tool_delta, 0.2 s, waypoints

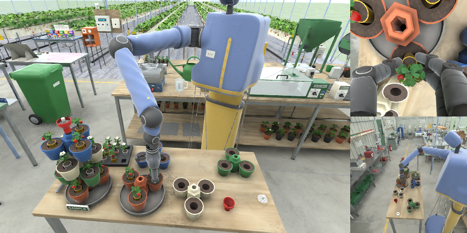R -101 775 633, 0 100 0, -17 0 99, 24, tips 0 -24 176, 15 22 178, -15 22 178. Base. Camera 895, 0 54 84, 100 -1 0

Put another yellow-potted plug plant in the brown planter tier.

R500500498500500500502t500499500i500502500m500502500 B500500500
